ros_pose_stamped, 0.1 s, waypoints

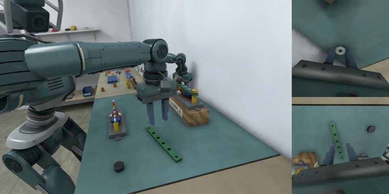R 538 -153 128, 0 0 -100, -82 -58 0, 37. L 643 400 16, 9 15 -98, -84 54 0, 30. Base. Camera 593 -595 384, -18 91 -37, 98 16 -8
right_pose: {position: {x: 0.5378, y: -0.1527, z: 0.1277}, orientation: {x: -0.888, y: 0.461, z: -0.002, w: 0.001}}
right_gripper: {position: 0.0368}
left_pose: {position: {x: 0.6429, y: 0.3997, z: 0.0164}, orientation: {x: -0.475, y: 0.876, z: 0.042, w: 0.076}}
left_gripper: {position: 0.0299}
base: {forward: 0.0000, left: 0.0000, turn_left: 0.000}

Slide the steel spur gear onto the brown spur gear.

right_pose: {position: {x: 0.5371, y: -0.1517, z: 0.1281}, orientation: {x: -0.888, y: 0.461, z: -0.002, w: 0.001}}
left_pose: {position: {x: 0.6376, y: 0.3951, z: 0.0618}, orientation: {x: -0.475, y: 0.876, z: 0.043, w: 0.076}}
left_gripper: {position: 0.0000}
